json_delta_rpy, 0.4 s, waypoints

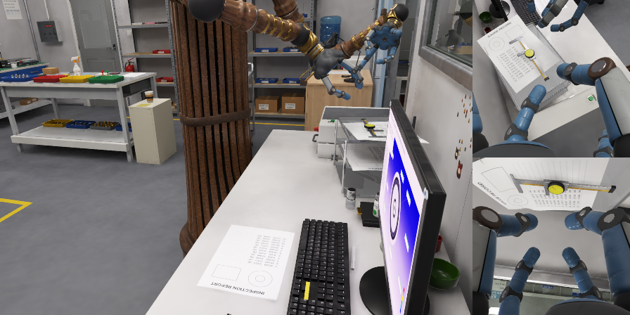R 605 244 371, 51 49 -71, -28 87 40, 58, tips 0 -39 178, 39 0 179, 0 39 179, -39 0 179. L 501 464 465, 29 -77 -57, -53 -63 57, 30, tips 0 25 179, 146 0 158, 0 -25 179, -146 0 158. Camera 1576 -743 642, -83 42 -37, 47 88 -4

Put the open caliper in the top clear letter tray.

{"done": true}
